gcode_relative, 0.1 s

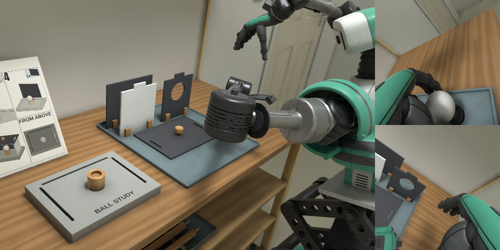R 454 77 1098, 0 0 -100, 100 0 0, 96, tips 15 -12 123, 21 106 124, 4 106 125, -13 107 122, -28 104 102. L 419 116 849, 6 -9 -99, -55 83 -11, 47, tips 15 -13 124, 24 -76 125, 6 -75 125, -10 -40 59, -21 -40 54. Base. Camera -208 1022 1395, 61 -64 -47, -67 -73 12

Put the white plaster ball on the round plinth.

T2 G91 G1 X-0.1 Y-0.4 Z2.1 A0.0 B0.0 C0.0 S32.3
